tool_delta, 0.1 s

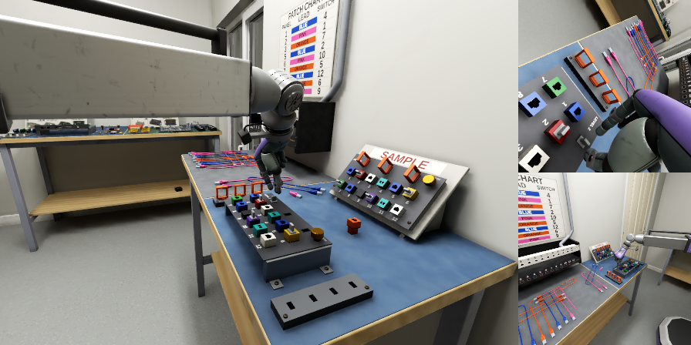R 42 200 554, 31 95 -1, -41 14 90, 2, tips 21 29 123, 21 65 123, 5 29 74, -8 27 70, -18 29 63. Base. Camera 285, 0 29 96, 100 -2 0

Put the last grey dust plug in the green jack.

R500500501498504501501t500500500i499500500m500500501r500500499l501500501 B500500500
